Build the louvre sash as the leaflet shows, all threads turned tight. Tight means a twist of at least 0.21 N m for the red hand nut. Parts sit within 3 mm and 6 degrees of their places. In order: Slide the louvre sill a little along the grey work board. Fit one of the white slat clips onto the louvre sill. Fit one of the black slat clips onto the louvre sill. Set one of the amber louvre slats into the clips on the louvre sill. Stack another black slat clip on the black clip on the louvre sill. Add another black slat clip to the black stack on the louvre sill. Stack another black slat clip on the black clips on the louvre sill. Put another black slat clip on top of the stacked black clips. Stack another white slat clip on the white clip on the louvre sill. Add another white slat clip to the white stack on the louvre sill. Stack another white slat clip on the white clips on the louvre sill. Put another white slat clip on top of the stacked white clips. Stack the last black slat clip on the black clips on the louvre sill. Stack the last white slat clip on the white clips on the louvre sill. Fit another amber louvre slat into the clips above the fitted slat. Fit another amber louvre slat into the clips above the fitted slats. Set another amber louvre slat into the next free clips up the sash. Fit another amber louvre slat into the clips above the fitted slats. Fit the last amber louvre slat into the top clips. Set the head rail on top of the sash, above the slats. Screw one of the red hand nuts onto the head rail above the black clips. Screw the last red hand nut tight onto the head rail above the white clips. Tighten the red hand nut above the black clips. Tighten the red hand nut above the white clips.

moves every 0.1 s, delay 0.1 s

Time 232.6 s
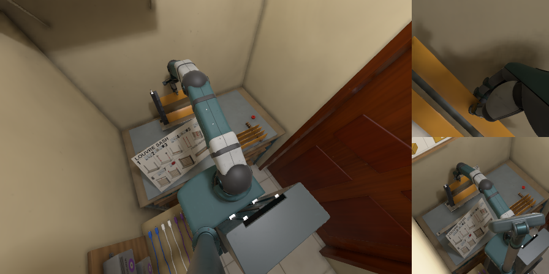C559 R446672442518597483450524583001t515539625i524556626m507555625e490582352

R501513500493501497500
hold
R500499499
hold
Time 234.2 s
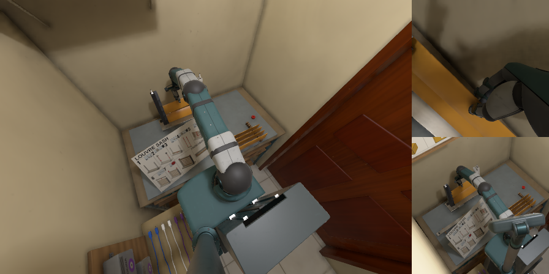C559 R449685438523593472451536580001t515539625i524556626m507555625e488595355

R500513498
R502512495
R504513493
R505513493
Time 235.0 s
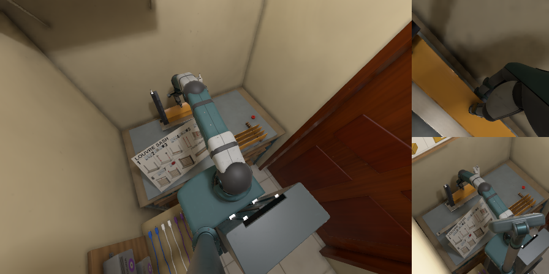C559 R450694435522593472451536580001t515540625i524556626m507556626e488595356

R500500500500500500500
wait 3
Rt501506498m500496499
Rt500503499i500498499m500498499
Rt500499500i500501500m500501500
Rt500497500i500503500m500503500
Rt500495500i500505500m500505500
Rt500491499i500507499m500507499
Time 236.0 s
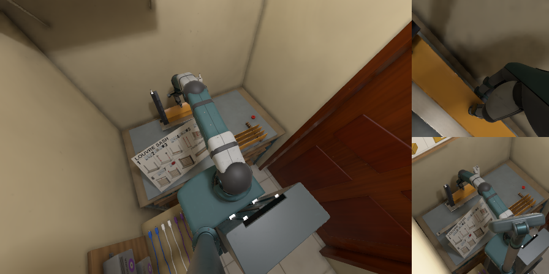C559 R451694434522593472451536580006t515537625i524558626m507558626e488595356

Rt500494500i500504500m500504500
Ri500502500m500502500
R500499501
R498493505i500499500
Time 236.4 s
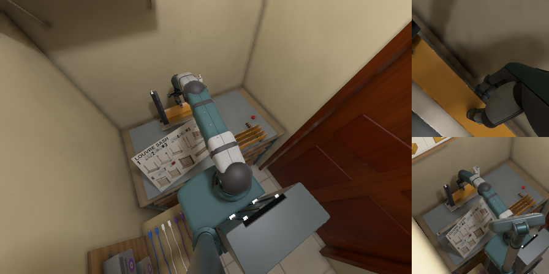C559 R450694434522593472451536580017t515531625i524563626m507563626e488595356

R496485510
R504478507501498500500t500501500
R517476499503497499500
R535475489506496499500
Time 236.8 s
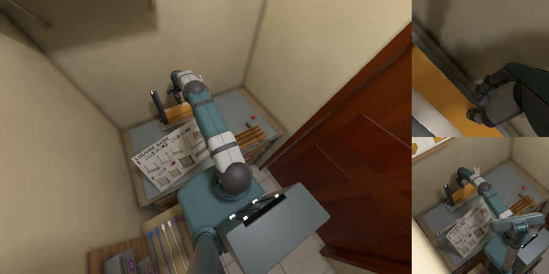C559 R452688437523594473450535579017t515531625i524562626m507563626e489595355

R548476481507495499500i500499500m500499500
R556480476508495498500
R559488473508495497500
R561497471507495496500
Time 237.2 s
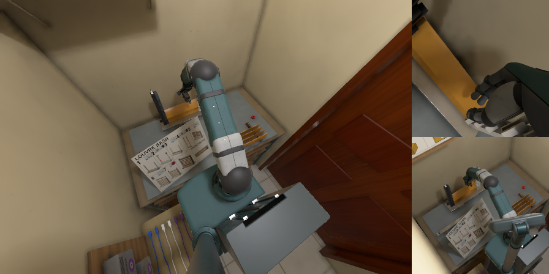C559 R471679430526595486445527579016t515531625i524561626m507562626e497572350

R562503470506496495500
R562508470506497495500
R561510471506498495500
R561513472506498494500
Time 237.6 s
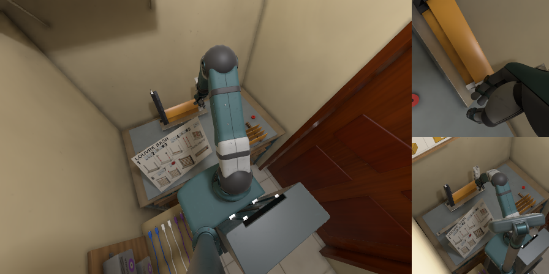C559 R496680418532595497442522579015t515531625i524561626m507562626e508558343

R561515472506499494500
R561516472506500493500
R560516472506500493500
R559518471506501492500
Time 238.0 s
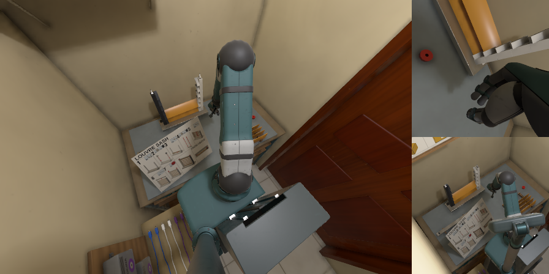C559 R520686407540591506443520580015t515532625i524561626m507562626e518554340

R560519470506502492500
R560519471506503491500
R560519472505503491500
R557519473504503490500
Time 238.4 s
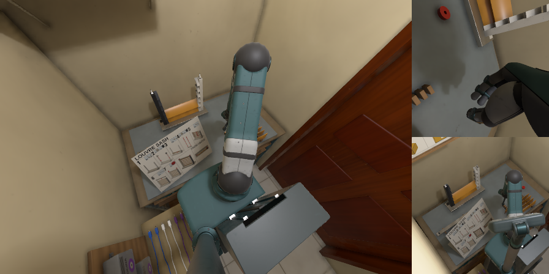C559 R544694395551585513448519583015t515532625i524561626m507562626e530556342

R554518474503504490500
R545515478503504492500
R534511484502503494500
R520506491501502496500
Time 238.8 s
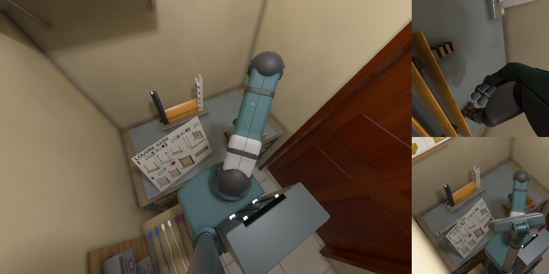C559 R564700386561578514454520587015t515532625i524561626m507562626e543563345

R509502496
hold
hold
hold
hold
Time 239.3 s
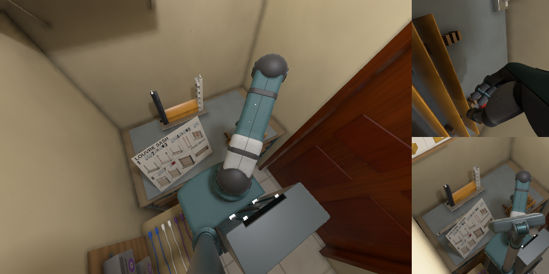C559 R568701384563576514456521587015t515532625i524561626m507562626e546565345

R499508502500499500500
R497516504
R497519504500499500500
R498517503
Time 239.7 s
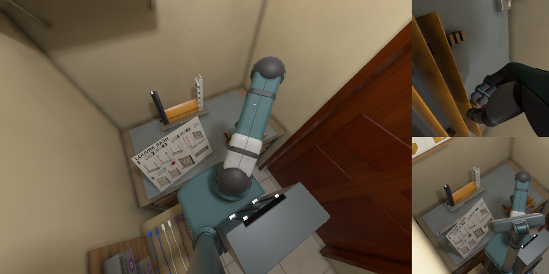C559 R567705385563576514455521587015t515532625i524561626m507562626e547568347

R499515501
R499514500
R500509500
hold
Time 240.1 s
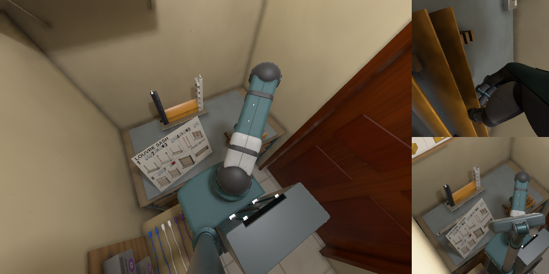C559 R567711386563576514455521587015t515532625i524561626m507562626e548574350

hold
Rt500506500i500494500m500494500
hold
Rt500506500i500493500m500494500
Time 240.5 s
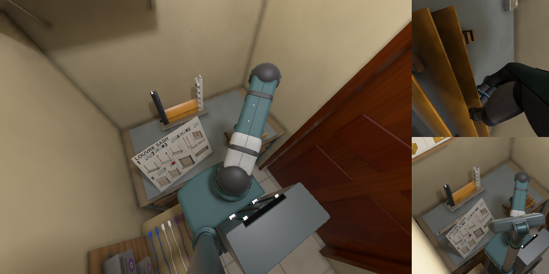C559 R567711386563576514455521587010t515534625i524559626m507559626e548575351

Rt500506499i500495499m500494499
Rt500502499i500497499m500498499
Rt500505498i499496498m499498499
hold
hold
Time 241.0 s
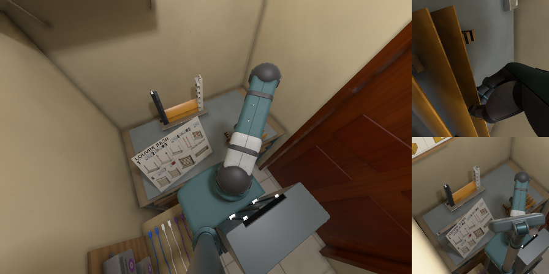C559 R567711386563576514455521587003t515537625i525556626m507554625e548575351

hold
R500484500
R499468500
R497459502501501502500
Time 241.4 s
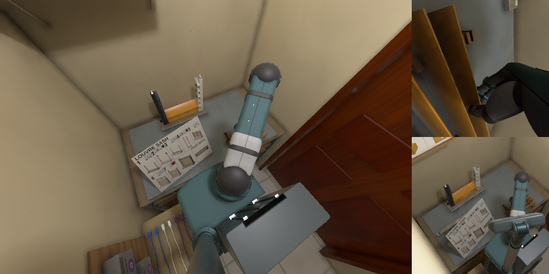C559 R567710385563576514455521587003t515538624i524556626m506554625e547573350

R493461504501504505500
R486467510502510512500
R479475516504517519500
R474481520504522524500
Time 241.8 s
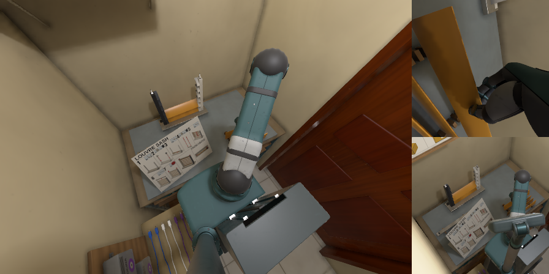C559 R563694388557581512459516590002t515538624i524555625m506555626e542558341

R472485523504525526500
R476493524504527527500
R481501523503527525500
R487506519502522520500
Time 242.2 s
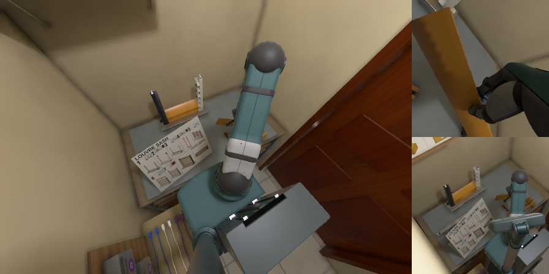C559 R552689396528596502490501599002t515538624i524555625m506555626e537554338

R490509515502516514500
R487514507501507507500
R482519502501499503500
R479523499500496500500
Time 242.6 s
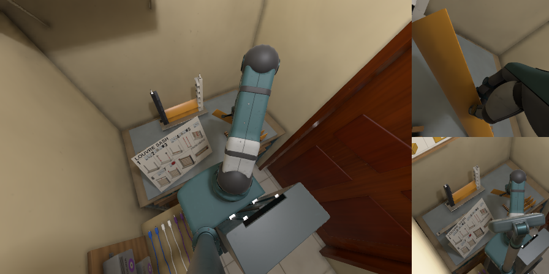C559 R546693402507600500513499599002t515538624i524555625m506555626e536558343

R480526499500495500500
R487529499
R494530500
R498524500
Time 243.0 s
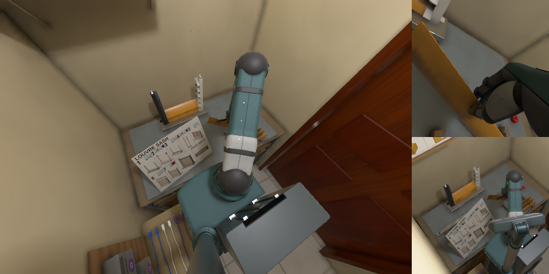C559 R539704402507600500508499600002t515538624i524555625m506555625e533566349

R499517500
R499508499
hold
R500501500
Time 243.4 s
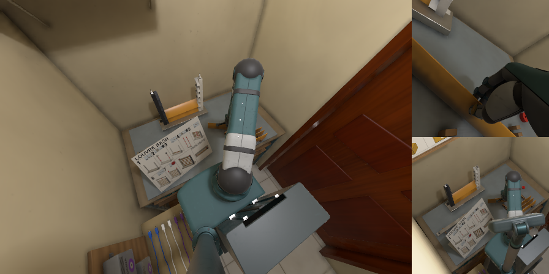C559 R539711402506600500508499600002t515538624i524555625m506555625e534573353

hold
R499499500t500505498i499497499m500497498
R495487501500498500500t500506498m500496498
R488473504500496499500i499496499
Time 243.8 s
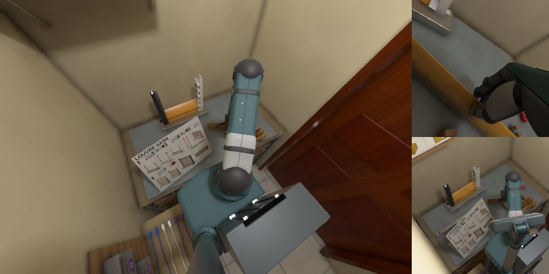C559 R538711402506600500508499600002t515538624i524555625m506555625e534573353

R476458509500493499500
R465451512500491499500
R459447515500489499500
R457447515500488499500
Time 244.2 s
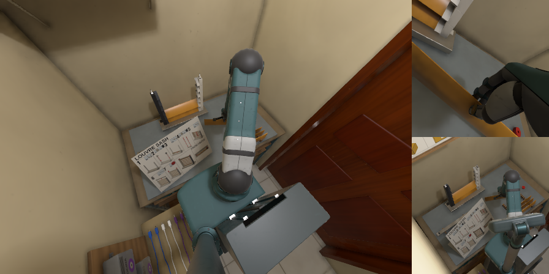C559 R530696405507600501499499600001t515538624i524554625m506554625e527561346

R456446516500488499500
R456446515500489499500
R456446515500489499500
R456446516501489499500
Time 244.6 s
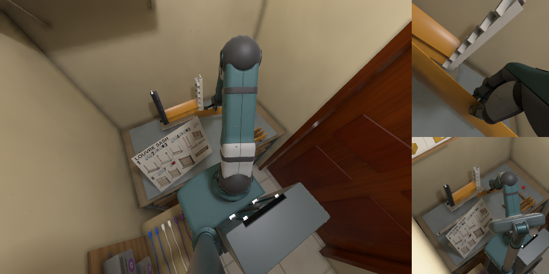C559 R513674411509600503482499598001t515538624i524554625m506554625e519548334

R455447516501489499500
R455447516500490499500
R455448516500490499500
R455448517500491499500
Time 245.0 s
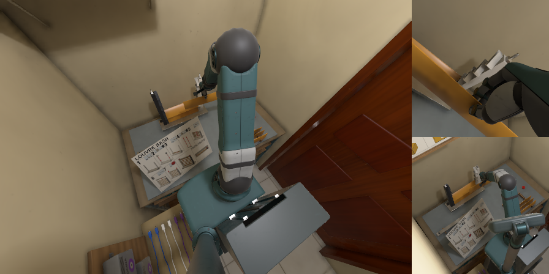C559 R495652418511599505467499595001t515538624i524554625m506554625e514541324

R453450518500492500500
R452452519500492500500
R449457522500493501500
R447462525500494502500
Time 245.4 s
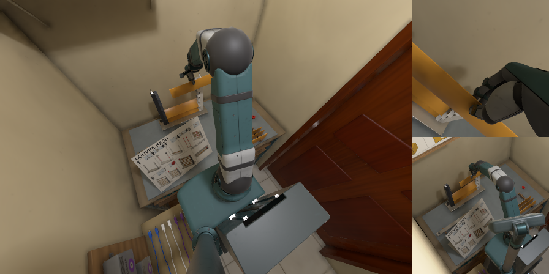C559 R476631425511599506456499590001t515538624i524554625m506554625e509541322

R446474529499497503500
R448488531498499503500
R457510527497500503500
R470529519496500501500
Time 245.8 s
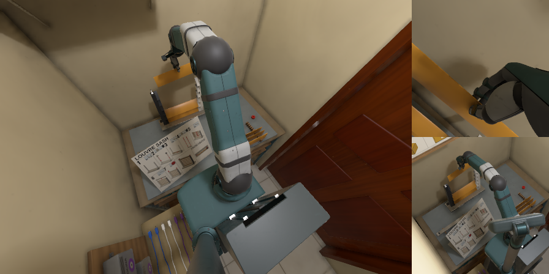C559 R455620437508600504451500587001t515538624i524554625m506554625e501549331

R485546511496501500500
R494555506496500499500
R498558504495500498500
R498556503493500497500
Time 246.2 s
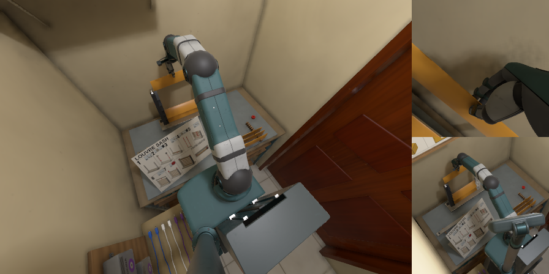C559 R447637442508600498452506587001t515538624i524554625m506554625e495562341

R499549502491500496500
R500541501489500495500
R501532501487501495500
R501524501488501495500
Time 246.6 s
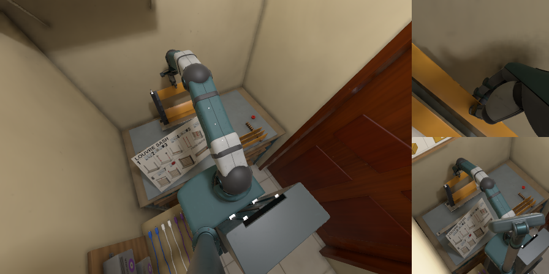C559 R447658442514598485452520586001t515538624i524554625m506554625e491576350

R501513500493500497500
hold
R500499499
hold
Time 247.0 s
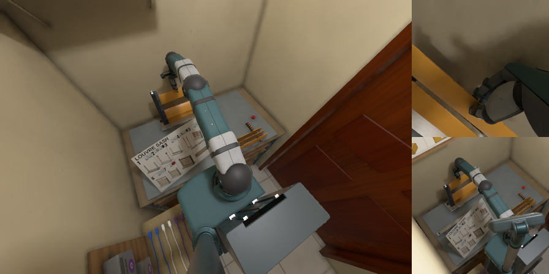C559 R447664442519595474454532583001t515538624i524554625m506554625e489588354

R500501500
R502504496498501500500
R504507492497502499500
R504509491
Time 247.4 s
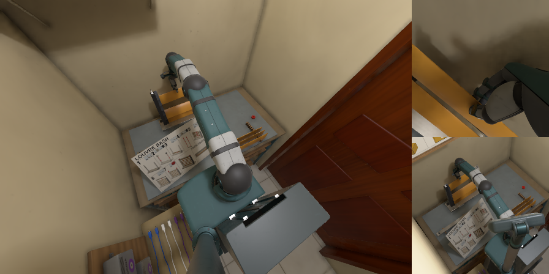C559 R447665441519595473454532583001t515538624i524554625m506554625e489588354

R503509493499501500500
R502508495
R501508497
R501508498
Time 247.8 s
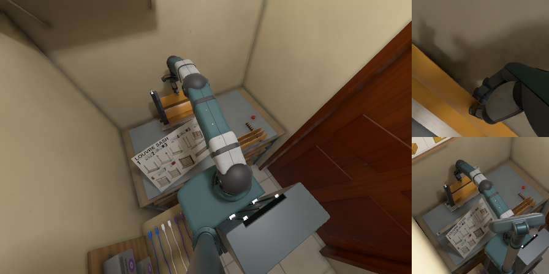C559 R449669438518594471456534583001t515538624i524554625m506554625e489586353

R501509499
R500509501
R499510502
R499511501
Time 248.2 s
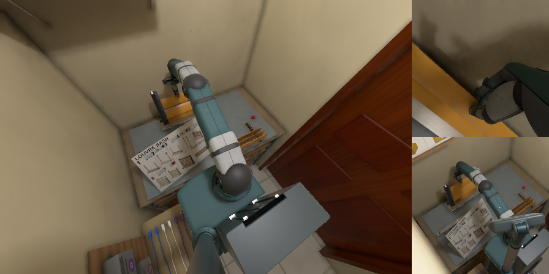C559 R449673438518594471456534583001t515538624i524554625m506554625e489587354

R501512498
R503512495
R504512493
R504513492
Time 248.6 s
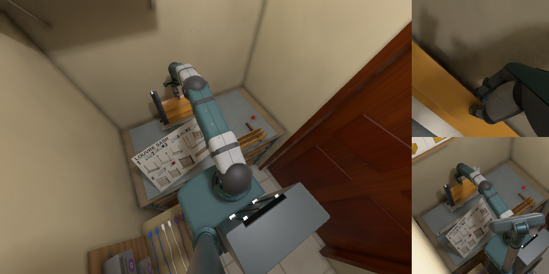C559 R449678437518594471456534583002t515538624i524554625m506555625e489589354

R504512492
R503508495
hold
hold
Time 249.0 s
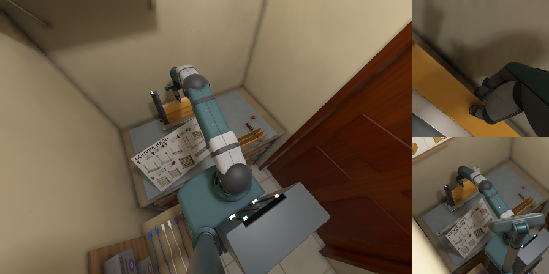C559 R450682435518594471456534583002t515538624i524554625m506555625e489587354

R500500500500500500500
hold
hold
hold
R500500500
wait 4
Rt500503500i500498500m500498499
Rt500499500i500501500m500501500
Rt500498500i500502500m500502500
Rt500496500i500504500m500504500
Rt500493500i500508500m500507500
Ri500506500m500506500
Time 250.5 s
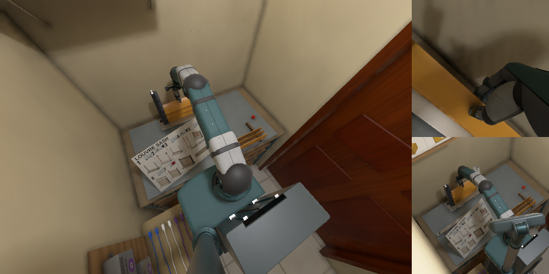C559 R450682435518594471456534583006t514536624i524557626m506557625e489587354

Rt501497500m500503500
hold
R499494504
R496485510
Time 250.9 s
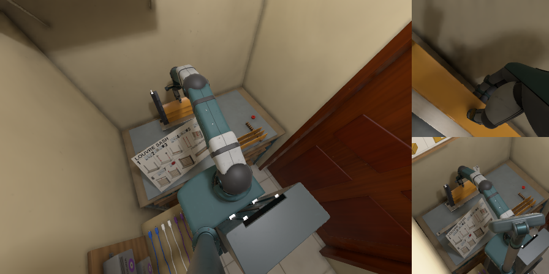C559 R450682435518594471456534583017t515531624i524562626m506562625e489587354

R503477510501498499500
R516472504503496499500t500501500i500499500
R535476493506494499500
R551488482508492498500
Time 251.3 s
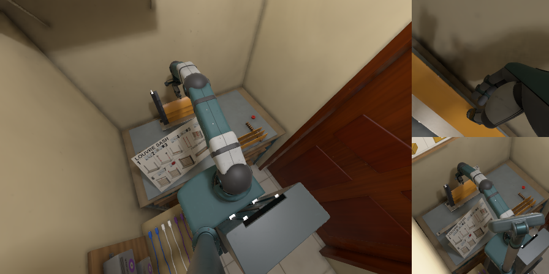C559 R453674438520594473454533582016t515531624i524562626m506562625e491584353

R559501473508492497500
R561509470507493496500
R561515468506494495500
R561517466505495495500
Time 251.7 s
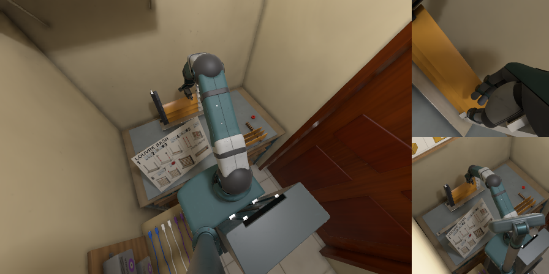C559 R475672429525596487446525581015t515532624i524562626m506562625e501564346

R561518466505496494500
R561519466505496494500
R561519467504497494500
R561519467504498493500
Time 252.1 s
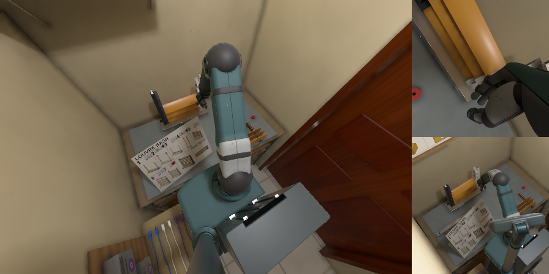C559 R502680414534594498443522579015t515532624i524562626m506562625e514554340

R561519468504499493500
R561519468504500493500
R561519468503501493500
R562519467503502492500
